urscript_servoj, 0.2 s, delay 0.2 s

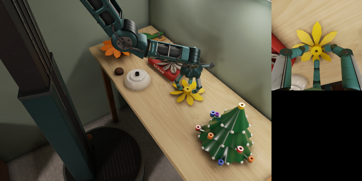R joints 13 20 54 41 -62 98, 503 -32 48, 0 0 -100, -61 -79 0, 52, tips 0 -34 153, 30 17 152, -30 17 152. Torso joints 840. Base. Camera 138 -679 805, 11 67 -73, 97 -23 -6
servoj([0.2261, 0.3466, 0.9418, 0.7191, -1.0841, 1.7150])
rq_move(164)
set_thumb([0.000, -0.034, 0.153])
set_index([0.030, 0.017, 0.152])
set_middle([-0.030, 0.017, 0.152])
set_torso([0.840])
set_base([0.000, 0.000, 0.0000])

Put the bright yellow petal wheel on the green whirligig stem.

servoj([0.2248, 0.3816, 0.8078, 0.7589, -1.0080, 1.6368])
rq_move(185)
set_thumb([0.000, -0.025, 0.153])
set_index([0.023, 0.013, 0.152])
set_middle([-0.023, 0.013, 0.152])
set_base([0.000, 0.000, 0.0002])
